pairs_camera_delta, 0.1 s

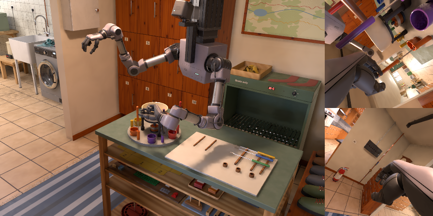R -491 -380 1868, -42 90 14, -67 -20 -72, 30, tips 15 25 125, 22 69 125, 5 70 125, -11 40 66, -27 38 59. L -120 30 1634, -98 -9 19, -21 42 -88, 20, tips 15 -30 124, 22 -64 125, 5 -64 125, -11 -40 66, -27 -38 59. Base. Camera 931, 3 -91 -41

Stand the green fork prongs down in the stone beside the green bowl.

R: position x=+0 y=+0 z=+0 thumb thumb_x=+0 thumb_y=+0 thumb_z=+0 index index_x=+0 index_y=+0 index_z=+0 ring ring_x=+0 ring_y=+1 ring_z=-1 little little_x=+0 little_y=+0 little_z=+0 | L: position x=-21 y=+23 z=-51 rotation rx=+9.1 ry=-6.4 rz=-7.1 grip=-2 thumb thumb_x=+0 thumb_y=-2 thumb_z=+0 index index_x=+0 index_y=+1 index_z=+0 middle middle_x=+0 middle_y=+1 middle_z=+0 ring ring_x=+0 ring_y=+0 ring_z=+0 little little_x=+0 little_y=+0 little_z=+0 | base forward=+0 left=+0 turn_left=+0.0
